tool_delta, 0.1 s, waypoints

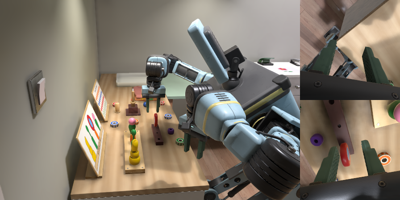R 26 500 1072, -1 100 0, -100 -1 -9, 38. L 161 475 686, 0 100 0, -69 0 72, 44. Base. Camera 647, 1 39 92, 100 -2 0

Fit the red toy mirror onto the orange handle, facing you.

R462485506501500502500 L500500500501500502500 B500500500
